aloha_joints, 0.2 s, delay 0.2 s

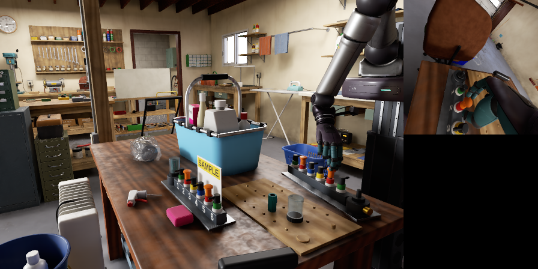R joints -26 70 -31 126 -52 -67 14, 378 65 117, 0 0 -100, 58 81 0, 32, tips 15 25 125, 24 69 126, 6 75 127, -10 40 66, -22 39 60. Torso joints 846. Base. Camera 1165 652 435, -44 -87 -22, -89 45 -3
[-0.453, 1.216, -0.546, 2.198, -0.914, -1.163, 0.240, 0.33, 0.015, 0.025, 0.125, 0.024, 0.069, 0.126, 0.006, 0.075, 0.127, -0.010, 0.040, 0.066, -0.022, 0.039, 0.060, 0.846, 0.000, 0.000, 0.000]

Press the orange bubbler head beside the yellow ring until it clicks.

[-0.456, 1.200, -0.551, 2.202, -0.928, -1.153, 0.253, 0.48, 0.015, 0.017, 0.124, 0.024, 0.077, 0.125, 0.006, 0.078, 0.125, -0.010, 0.040, 0.066, -0.022, 0.039, 0.060, 0.846, 0.000, 0.000, 0.000]
